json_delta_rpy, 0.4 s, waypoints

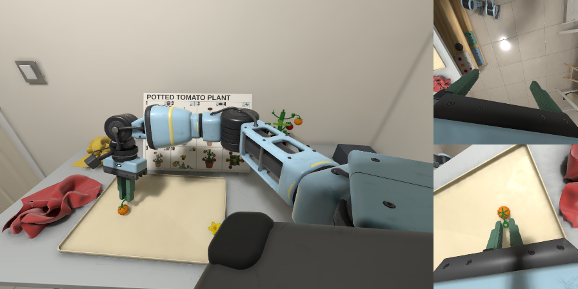R 594 -263 49, -7 30 -95, 97 22 0, 15. L 412 339 412, 0 0 -100, 0 100 0, 110. Base. Head -60 32. Camera 176 -78 459, 42 -74 -53, -87 -50 0

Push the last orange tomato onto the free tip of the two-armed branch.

{"right": {"position": {"x": -0.2, "y": 0.4, "z": 6.0}, "grip": 0.00}, "left": {"position": {"x": 0.2, "y": 0.2, "z": -0.1}}}
